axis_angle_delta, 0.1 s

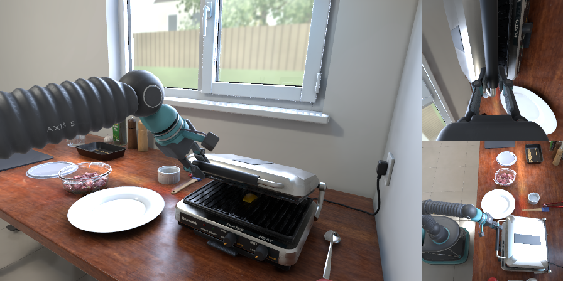R 637 -136 967, 66 -14 -74, -74 3 -67, 20. Camera 165 -421 1170, 85 47 -24, 49 -87 5

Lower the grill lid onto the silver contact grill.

position: -1.0 0.1 -3.6; rotation: 0.07 1.00 -0.06 4.8; gripper: 0.0
